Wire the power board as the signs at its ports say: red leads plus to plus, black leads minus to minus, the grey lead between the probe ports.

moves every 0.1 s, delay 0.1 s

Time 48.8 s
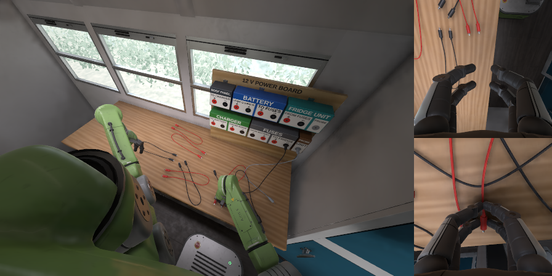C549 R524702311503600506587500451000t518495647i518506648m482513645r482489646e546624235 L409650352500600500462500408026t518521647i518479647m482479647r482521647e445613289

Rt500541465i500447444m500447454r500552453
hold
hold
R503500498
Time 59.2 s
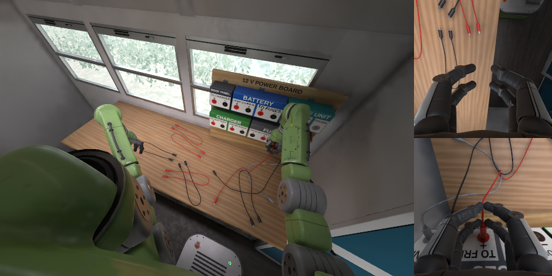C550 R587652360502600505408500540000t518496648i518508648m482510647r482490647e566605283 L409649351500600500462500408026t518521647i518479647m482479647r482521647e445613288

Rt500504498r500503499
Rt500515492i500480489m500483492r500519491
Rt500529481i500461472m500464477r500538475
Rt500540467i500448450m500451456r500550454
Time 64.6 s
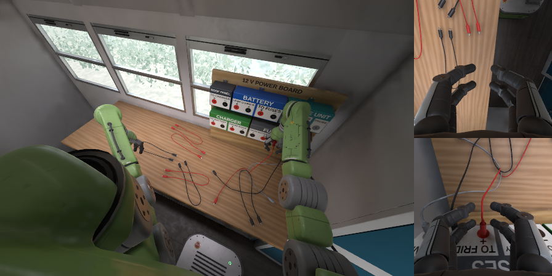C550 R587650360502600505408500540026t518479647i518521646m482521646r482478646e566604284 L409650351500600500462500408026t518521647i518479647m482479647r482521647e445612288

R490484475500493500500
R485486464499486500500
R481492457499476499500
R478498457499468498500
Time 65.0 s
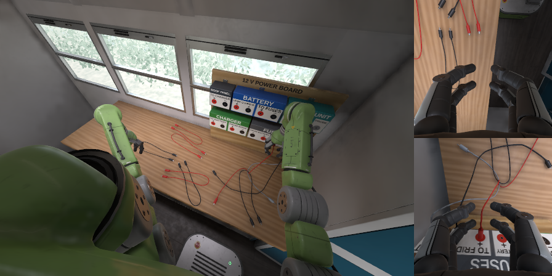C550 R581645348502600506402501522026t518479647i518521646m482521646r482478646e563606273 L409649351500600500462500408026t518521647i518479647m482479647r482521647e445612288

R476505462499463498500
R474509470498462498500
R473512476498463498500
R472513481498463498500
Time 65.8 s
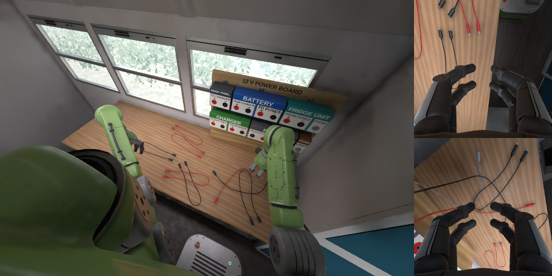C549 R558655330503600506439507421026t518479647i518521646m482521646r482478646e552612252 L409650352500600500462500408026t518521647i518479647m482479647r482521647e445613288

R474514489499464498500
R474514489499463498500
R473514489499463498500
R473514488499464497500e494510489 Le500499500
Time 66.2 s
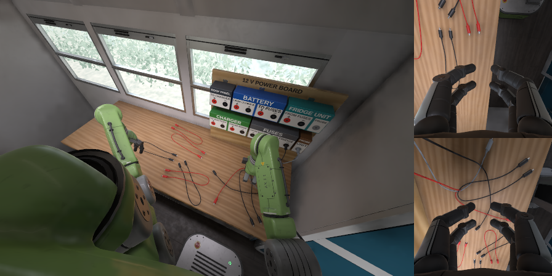C549 R546661326504600506487506401026t518479647i518521646m482521646r482478646e549614247 L409649352500600500462500408026t518521647i518479647m482479647r482521647e445613288

R473514488499464498500
R472515488499464498500
R471515488499464498500
R471517487499464497500
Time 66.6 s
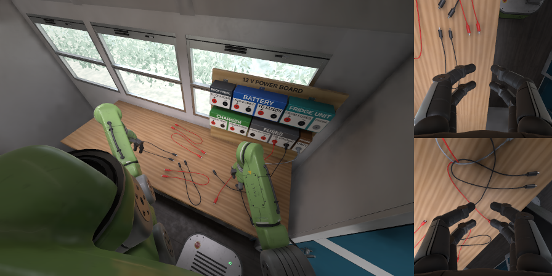C549 R534667321504600506539504408026t518479647i518521646m482521646r482478646e547617243 L409649352500600500462500408026t518521647i518479647m482479647r482521647e445612288

R469520487499464498500
R468524487499464498500
R468528487499466498500
R470530487500471498500
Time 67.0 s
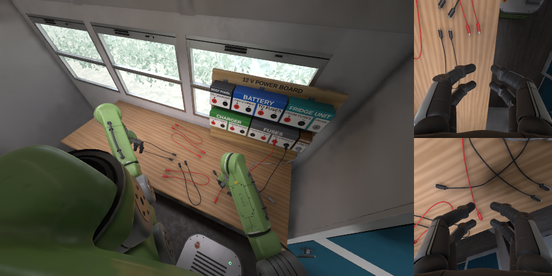C549 R521677316505600507579500438026t518479647i518521646m482521646r482478646e544619240 L409649352500600500462500408026t518521647i518479647m482479647r482521647e445612288

R476528489500482499500
R482524492500492500500
R488517495
R493511496
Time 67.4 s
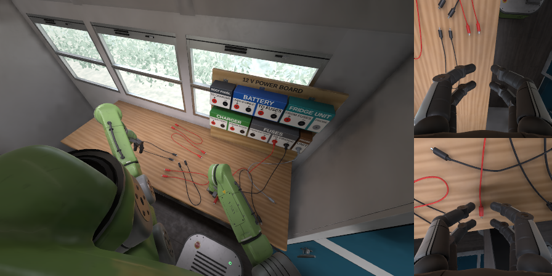C549 R514686314505600507586499448026t518479647i518521646m482521646r482478646e543623239 L409649352500600500462500408026t518521647i518479647m482479647r482521647e445612288

R497505498
R499502498
hold
hold
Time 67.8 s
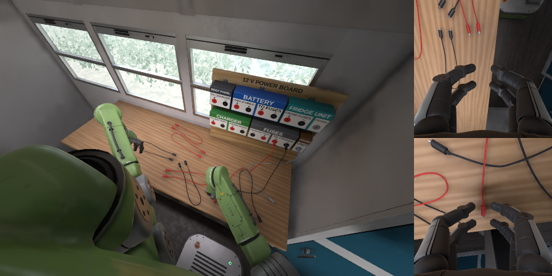C549 R513688313505600507585500448026t518479647i518521646m482521646r482478646e543624239 L409649352500600500462500408026t518521647i518479647m482479647r482521647e445612288

hold
R501506500e500496501
R502513501500499500500
R503516502
R503517502
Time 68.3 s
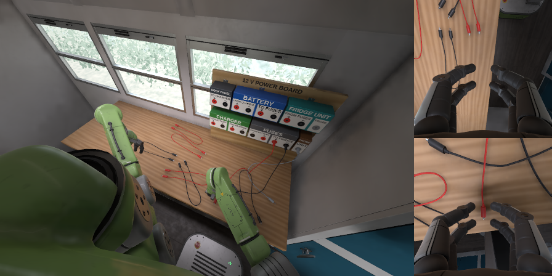C549 R514692314505600507586499449026t518479647i518521646m482521646r482478646e543624240 L409650352500600500462500408026t518521647i518479647m482479647r482521647e445613288

R501516501
R501516499
R500512499
R501508498t500503500i500498500m500498500r500502500
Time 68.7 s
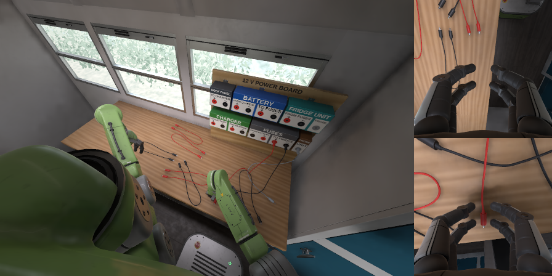C549 R514699314505600507586499449026t518479647i518521646m482521646r482478646e542626240 L409650352500600500462500408026t518521647i518479647m482479647r482521647e445613288

R501505498t500506500i500496500m500496500r500504500
Ri500495500m500496500r500504500
R500501499t500506500i500495500m500495500r500504500
Rt500506500i500495500m500495500r500504500
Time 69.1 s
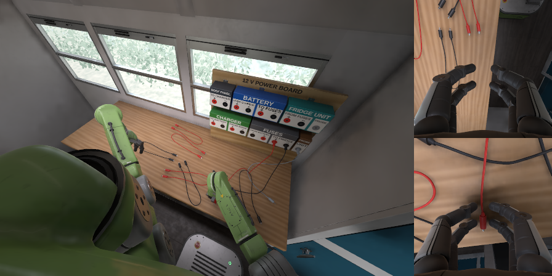C549 R514701314505600507586499449016t518485647i518517646m482518646r482482646e542627240 L409650352500600500462500408026t518521647i518479647m482479647r482521647e445613288

R500501499t500506500i500495500m500495500r500504500
Rt500506500i500495500m500495500r500504500
R501502499t500506500i500495500m500495500r500504500
Rt500505500i500495500m500498500r500501500
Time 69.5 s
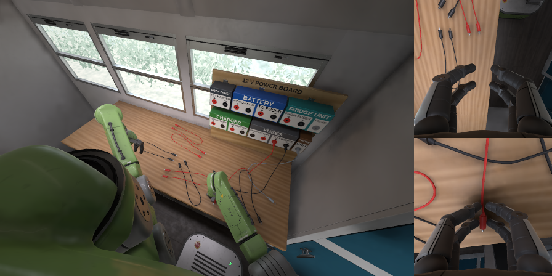C549 R514701314505600507586500449003t518492647i518511647m482513647r482486646e542627240 L409650352500600500462500408026t518521647i518479647m482479647r482521647e445613288

R501503499t500506500i500495500m500501500r500499500
R501504499t500506499i500495500m500501500
R501505499500500501500t500505499i500494499
R501506499i500492499
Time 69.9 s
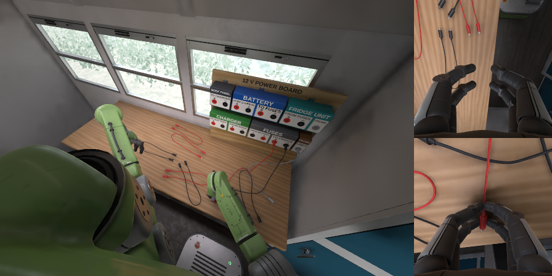C549 R514701315505600507586500449000t518496648i518509648m482514646r482486646e542627241 L409650352500600500462500408026t518521647i518479647m482479647r482521647e445613289

R501507499499500501500t500503498i500496498
R501507499498500501500t500520489i500474485m500478490r500522490
Rt500534476i500456465m500458473r500541473
Rt500542463i500446445m500449455r500550455
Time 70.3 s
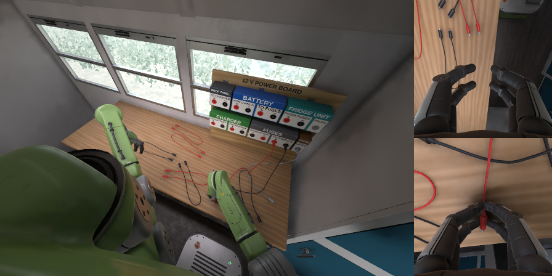C549 R514702315503600505586500449000t518496648i518508647m482512645r482488645e542627242 L409650352500600500462500408026t518521647i518479647m482479647r482521647e445613289

Rt500540465i500447447r500549456
R502506498m500450456
Rm500450457r500548458
R502505498
R502499498
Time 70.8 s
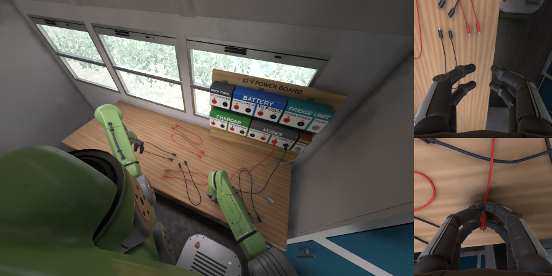C549 R514702315503600505586500449000t518499646i518508647m482511645r482489644e542627242 L409650352500600500462500408026t518521647i518479647m482479647r482521647e445613289

R503490499
R505476500500503500500
R506462500500509500500
R507451500500518501500
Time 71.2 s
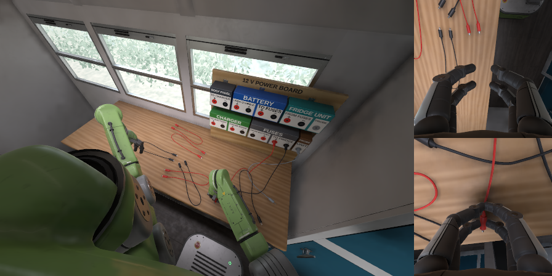C550 R515695315503600505584500446000t518499646i518508647m482511645r482489645e543625240 L409650352500600500462500408026t518521647i518479647m482479647r482521647e445612288

R507444501500527502500
R509443502500533502500
R511446503500536502500
R513451505501536502500
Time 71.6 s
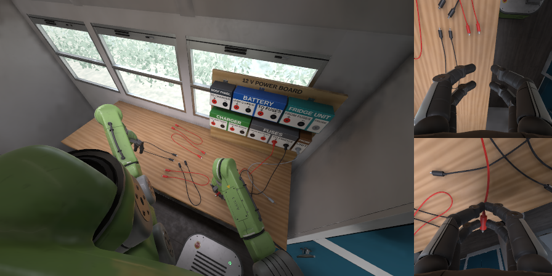C549 R518673316502600505557503418000t518499646i518508647m482511645r482489645e544618241 L409650352500600500462500408026t518521647i518479647m482479647r482521647e445613288

R516456505502536503500e502491505
R520460506504537504500e504495503
R523464506505536504500
R526467508506536504500
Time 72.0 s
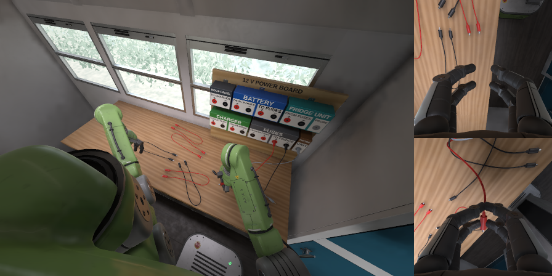C549 R527653319500599510502510401000t518499646i518508647m482511645r482489645e545615242 L409649352500600500462500408026t518521647i518479647m482479647r482521647e445612288

R527471509505535505500
R528473510505535505500
R529474510505535505500
R529475509506535506500
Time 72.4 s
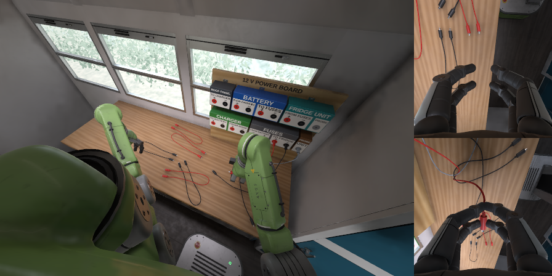C549 R538642324500598518452516413000t518499646i518508647m482511645r482489645e547614244 L409649352500600500462500408026t518521647i518479647m482479647r482521647e445612288

R529475509507535507500
R530474509507534507500
R530473510507534507500
R531473511504535507500
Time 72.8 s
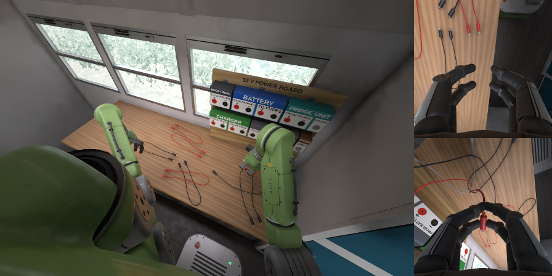C549 R549632328500596526419516444000t518499646i518508647m482511645r482489645e550613247 L409649352500600500462500408026t518521647i518479647m482479647r482521647e445612288

R532472512501535508500
R534469513501535508500
R537468514501535508500
R539468518501534507500
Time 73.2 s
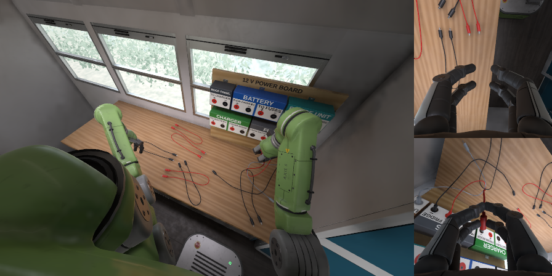C549 R564619334504596528400504497000t518499646i518508647m482511645r482489645e555605256 L409649352500600500462500408026t518521647i518479647m482479647r482521647e445612288

R540470523500531507500
R537479529495525506500
R531487533489519505500
R523495532484510504500
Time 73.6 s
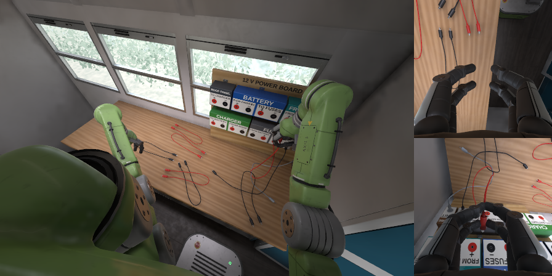C549 R578610344504598521405497532000t518499646i518508647m482511645r482489645e562589271 L409649352500600500462500408026t518521647i518479647m482479647r482521647e445612288

R516499527483503504500
R509501518488500503500
R505500509495499501500
R502501503
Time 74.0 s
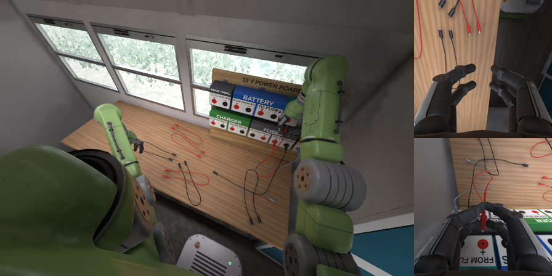C550 R584610354500600499408500538000t518499646i518508647m482511645r482489645e566575283 L409649351500600500462500408026t518521647i518479647m482479647r482521647e445612287

hold
R500500499
R500500500
R501500501
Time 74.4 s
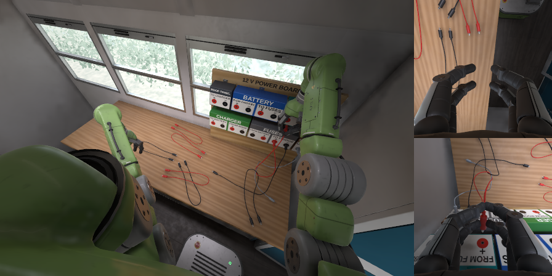C549 R584610355500600500407500538000t518499646i518508647m482511645r482489645e566575285 L409649351500600500462500408026t518521647i518479647m482479647r482521647e445612288

hold
hold
hold
hold
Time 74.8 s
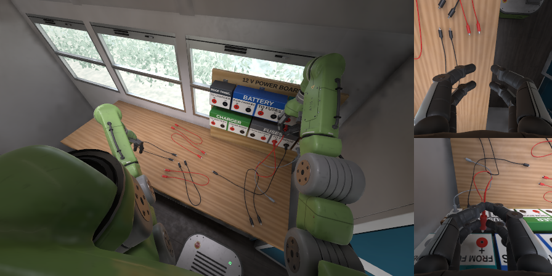C550 R584610355500600500407500538000t518499646i518508647m482511645r482489645e566575285 L409649351500600500462500408026t518521647i518479647m482479647r482521647e445612288

hold
hold
hold
hold
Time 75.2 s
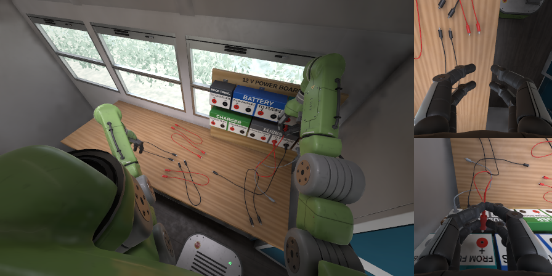C550 R584610355500600500407500538000t518500646i518508647m482511645r482489645e566575285 L409649351500600500462500408026t518521647i518479647m482479647r482521647e445612288

hold
hold
R503500503498499501500
R506501508497498502500
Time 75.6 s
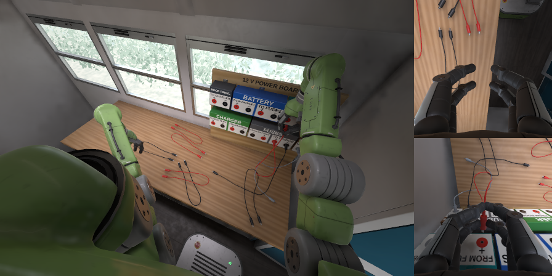C550 R584610355500600500407500538000t518500646i518508647m482511645r482489645e567575286 L409649351500600500462500408026t518521647i518479647m482479647r482521647e445612288

R508502511496497502500
R508502511497497501500
R507500510
R505499508500500500500
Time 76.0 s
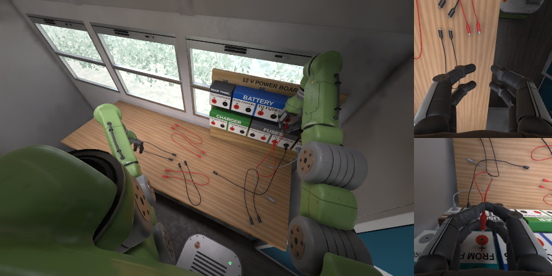C550 R588611361498600494406500534000t518500646i518508647m482511645r482489645e569571292 L409649351500600500462500408026t518521647i518479647m482479647r482521647e445612287

R504499505
R503499504
R503499504
R502499503
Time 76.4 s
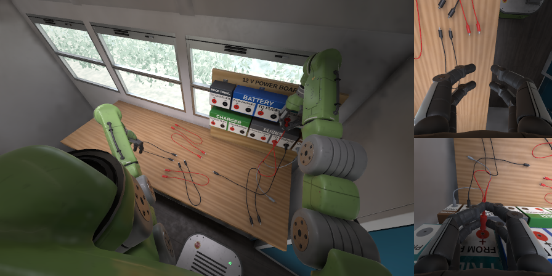C550 R589611363498600494406500534000t518500646i518508647m482511645r482489645e570570296 L409649351500600500462500408026t518521647i518479647m482479647r482521647e445612288

R502498501502500500500
hold
R502499500502500499500e500497499
R502499501
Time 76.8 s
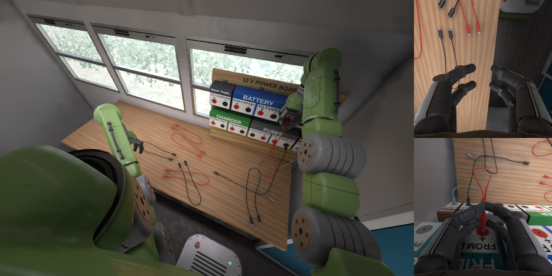C549 R589611365498600495406500534000t518500646i518508647m482511645r482489645e571570296 L409649352500600500462500408026t518521647i518479647m482479647r482521647e445612288

R502499501503500499500
R502500502504500498500
R503500504506500497500
R504500507507500497500
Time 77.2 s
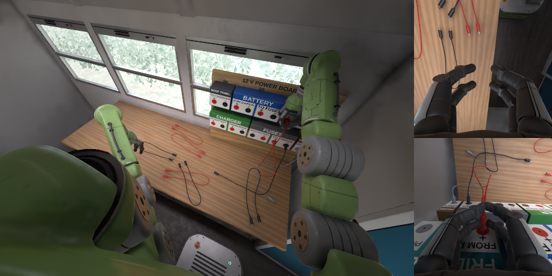C549 R590612366500600499406501534000t518500646i518508647m482511645r482489645e570574295 L409650352500600500462500408026t518521647i518479647m482479647r482521647e445613289

R505500508507500497500t500538467r500549457e499508496
R505500508506500497500
R505500508m500451457
hold
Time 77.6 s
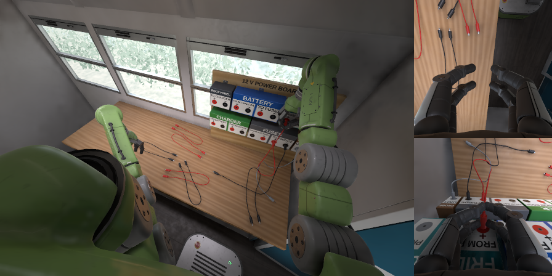C549 R590613368504600507406501535000t518500646i518508647m482511645r482489645e570578295 L410650353500600500462500408026t518521647i518479647m482479647r482521647e446613290

R504499505499499500500
R503499502496499502500
R502499501495500502500
R501499499495500502500
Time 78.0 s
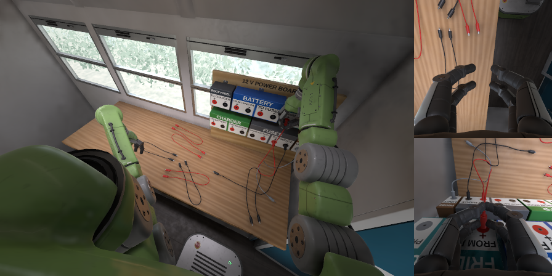C549 R590613367502600503406500534000t518500646i518508647m482511645r482489645e570574295 L409650352500600500462500408026t518521647i518479647m482479647r482521647e445613289

R500499498
hold
hold
hold
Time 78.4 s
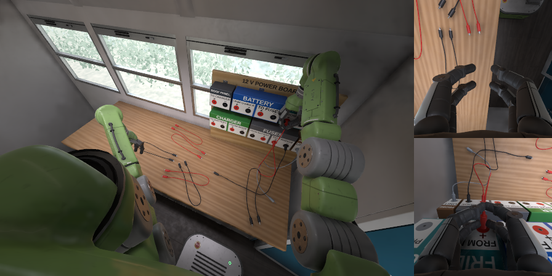C549 R590612366500600500406500535000t518500646i518508647m482511645r482489645e570572294 L409650352500600500462500408026t518521647i518479647m482479647r482521647e445613288

R502500502504500499500
R503500505507500497500
R504500507507499497500
R505500509505499497500
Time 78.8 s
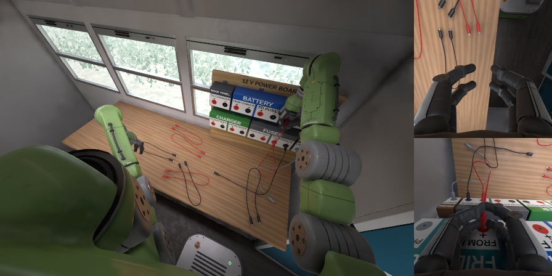C549 R590613367503600505406501535000t518500646i518508647m482511645r482489645e570577294 L409650352500600500462500408026t518521647i518479647m482479647r482521647e445613289

R506500510
hold
R504503505500500500500t499537468i500448449m500454460r500546460
R503503503t499538467i500447448m500453459r500547459
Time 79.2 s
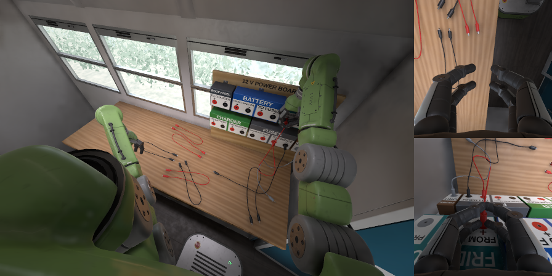C549 R591612369504600508406501535000t519500646i518508647m482509644r482491644e570578296 L410650353500600501462501408026t518521647i518479647m482479647r482521647e446613290

R502503503499499500500t499537469i500448450m500454461r500546461
R502503503t499534472i500450456m500457466r500542466
R502503503499499500500t499532477i500454463m500461472r500539472
Rt499528480i500458468m500465477r500535477
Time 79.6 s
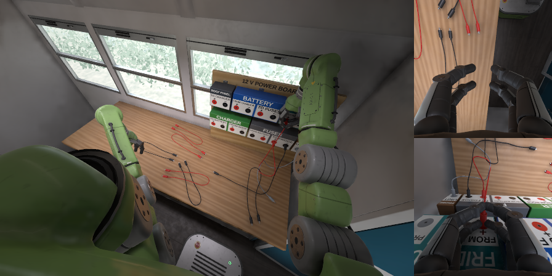C549 R591612368504600508406501535000t519499646i518508647m482509644r482490644e570577295 L409650352500600500462500408026t518521647i518479647m482479647r482521647e446613289

Rt499525484i500462474m500470482r500530482
Rt499521487i500467479m500475486r500525486
Rt499519489i500470483m500478489r500522489
R502503501t499510493i500479488m500485493r500515493
R501502499t499494498i500498496m500500499r500501499
R501502498t499482500i500511499m500510502r500491502
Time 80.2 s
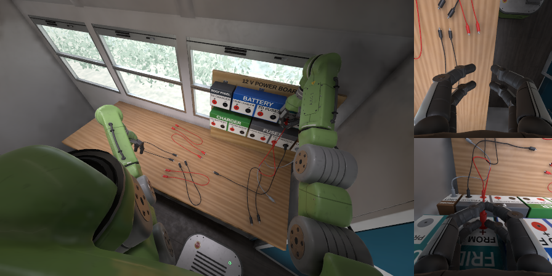C549 R590611367504600508406501535000t519496646i518508646m482510644r482489645e570577293 L409650352500600500462500408026t518521647i518479647m482479647r482521647e445613289

R501501498t499481501i500513500m500512502r500490502
R500495496m500512503r500489503
R498489492t500496501i500506501m500505501r500489502
R494485483m500501500r500491501
